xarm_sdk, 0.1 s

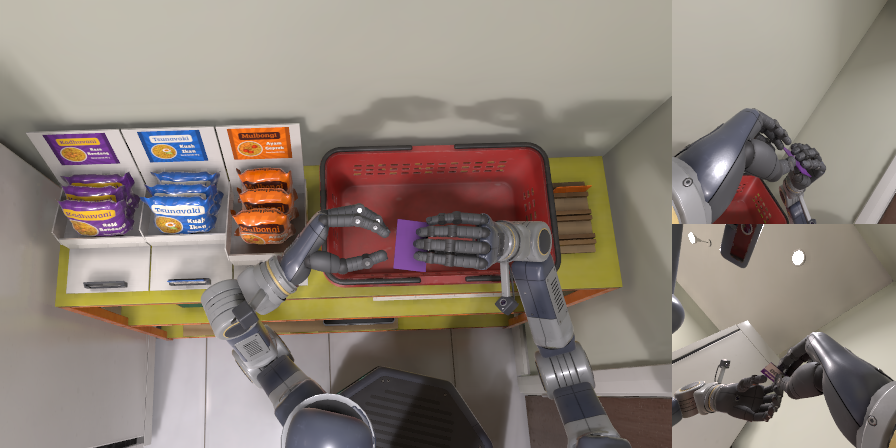R 360 137 1216, -21 96 16, -25 -21 94, 0, tips 15 40 124, 21 54 125, 4 52 125, -12 49 121, -28 50 110. L 356 199 1231, 15 -99 -1, -89 -13 -43, 18, tips 15 -30 124, 21 -63 126, 4 -63 125, -13 -64 122, -27 -66 109. Base. Camera 149 215 2061, 26 5 -96, 21 -98 0
right.set_servo_cartesian([360.4, 136.6, 1216.0, 80.5, 16.7, -170.4])
right.set_gripper_position(0)
right.move_thumb(15.3, 40.3, 123.8)
right.move_index(20.7, 53.9, 125.3)
right.move_middle(4.1, 51.8, 124.8)
right.move_ring(-12.3, 48.6, 121.3)
right.move_little(-28.1, 50.3, 109.5)
left.set_servo_cartesian([355.6, 199.2, 1230.8, -91.4, -64.4, -169.8])
left.set_gripper_position(159)
left.move_thumb(15.0, -30.2, 124.2)
left.move_index(21.2, -63.3, 125.7)
left.move_middle(4.4, -63.0, 125.1)
left.move_ring(-12.9, -64.2, 121.9)
left.move_little(-27.4, -65.9, 109.0)
base.move(0.0, 0.0, 0.0)

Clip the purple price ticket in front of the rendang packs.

right.set_servo_cartesian([361.1, 135.6, 1216.5, 80.4, 7.6, -169.0])
right.move_thumb(15.9, 49.0, 121.1)
right.move_index(20.3, 48.1, 123.2)
right.move_middle(4.1, 50.5, 124.1)
right.move_ring(-12.0, 47.4, 120.8)
right.move_little(-27.2, 50.7, 109.5)
left.set_servo_cartesian([354.7, 198.8, 1231.1, -91.2, -55.4, -171.5])
left.set_gripper_position(155)
left.move_index(21.2, -63.4, 125.7)
left.move_middle(4.4, -63.1, 125.1)
left.move_ring(-12.9, -64.3, 121.9)
left.move_little(-27.3, -66.3, 109.0)
base.move(0.0, -0.1, 0.0)
